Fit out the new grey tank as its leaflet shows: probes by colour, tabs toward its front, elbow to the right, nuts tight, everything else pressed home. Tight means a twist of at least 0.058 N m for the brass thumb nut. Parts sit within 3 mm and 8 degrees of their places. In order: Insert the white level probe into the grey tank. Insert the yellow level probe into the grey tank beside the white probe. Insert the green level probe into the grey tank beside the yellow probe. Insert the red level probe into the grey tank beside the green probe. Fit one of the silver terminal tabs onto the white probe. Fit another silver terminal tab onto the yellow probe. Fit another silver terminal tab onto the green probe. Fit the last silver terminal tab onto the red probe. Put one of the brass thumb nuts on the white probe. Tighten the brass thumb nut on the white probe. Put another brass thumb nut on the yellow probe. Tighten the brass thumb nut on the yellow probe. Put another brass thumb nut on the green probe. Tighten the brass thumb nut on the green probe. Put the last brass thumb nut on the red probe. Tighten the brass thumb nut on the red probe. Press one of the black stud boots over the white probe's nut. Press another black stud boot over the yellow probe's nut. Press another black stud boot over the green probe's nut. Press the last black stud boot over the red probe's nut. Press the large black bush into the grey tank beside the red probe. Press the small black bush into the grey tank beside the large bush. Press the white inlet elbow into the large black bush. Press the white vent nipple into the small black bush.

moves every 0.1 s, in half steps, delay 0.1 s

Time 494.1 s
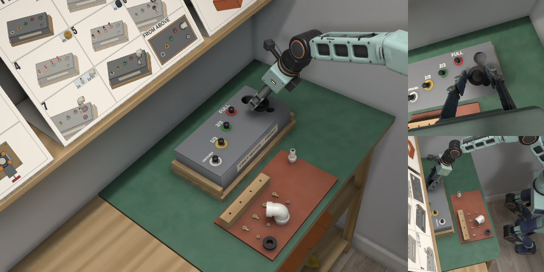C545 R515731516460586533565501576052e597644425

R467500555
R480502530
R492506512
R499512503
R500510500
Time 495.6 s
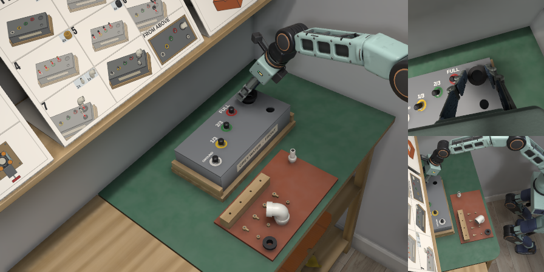C545 R509733527459585534565501576052e590655435

R500512500
R499512498
R499508498
R500508500
hold
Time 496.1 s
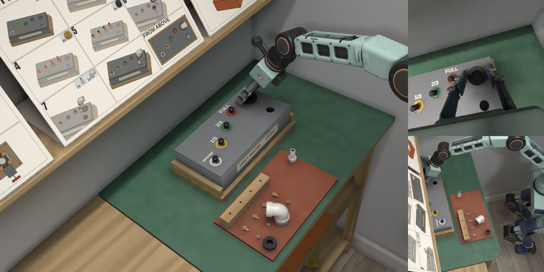C545 R509736526459585534565501576052e590655436

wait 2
R500502500
R500504500
R500508500
R500514500
R500518500
R500524500
R500530500
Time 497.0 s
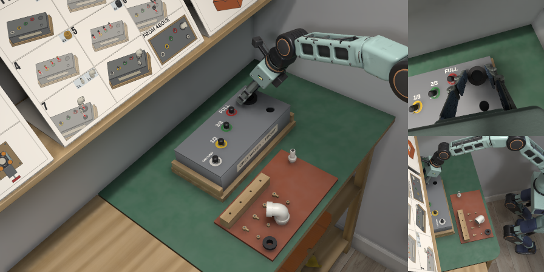C545 R509737526459584534565501576052e590656436

R500534500
R500536500
R502536499
hold
hold
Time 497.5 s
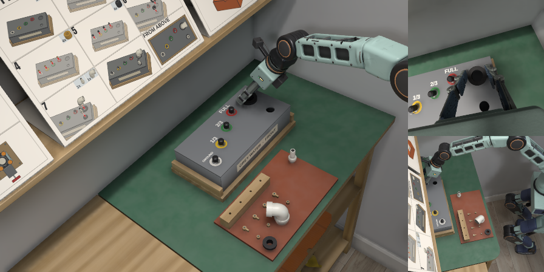C545 R509737526458584535565501576052e590655436

R500528500
R500520500
R502512499
R502506499
R502500499
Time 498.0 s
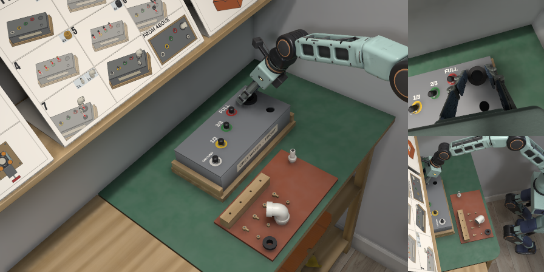C545 R509737527459584535565501576052e590655436

R502498499
hold
hold
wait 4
R502500499500498500513
hold
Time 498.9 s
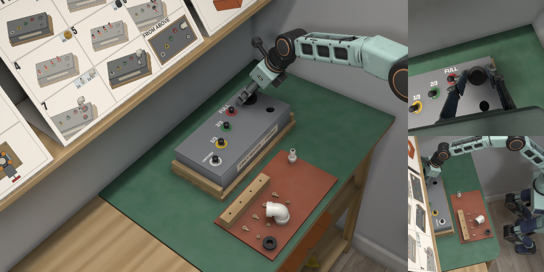C545 R509737527459585534565501576052e590656436

hold
hold
hold
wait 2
R499488492
R501476487
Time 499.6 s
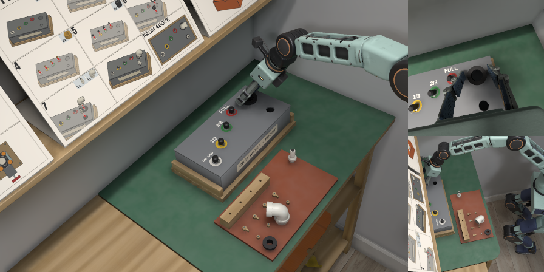C545 R509737526459585534564501577065e590655436

R500480489
R498494496e515500509
Re524506520
R501500502498500501500e526506522
R499500498e524506522
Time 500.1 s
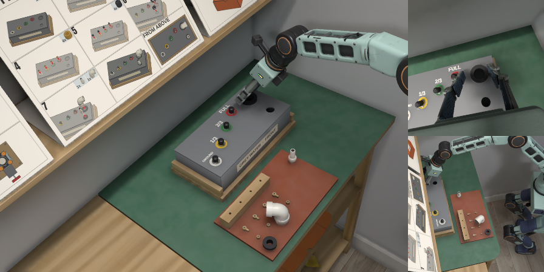C545 R509734525459585534564501576065e593654436

R500500485500500500479e524496510
R503494451
R502490417
R503492393
R506500383
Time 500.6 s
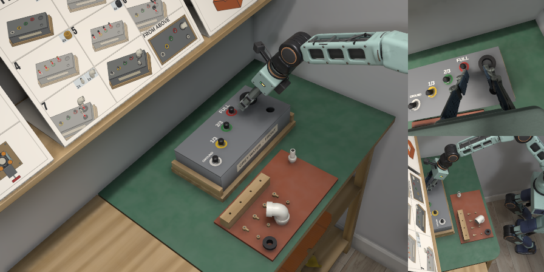C545 R509732512459585534564501576044e599649433

R507500376
R507500380
R505502377
R505500377
R506500378
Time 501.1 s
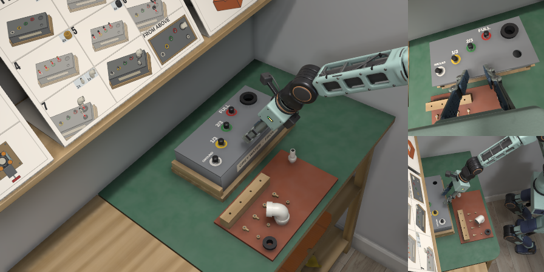C545 R511733478459584534564500576044e603635411

R506500378
R505500381
R506500378
R505500377
R504502379
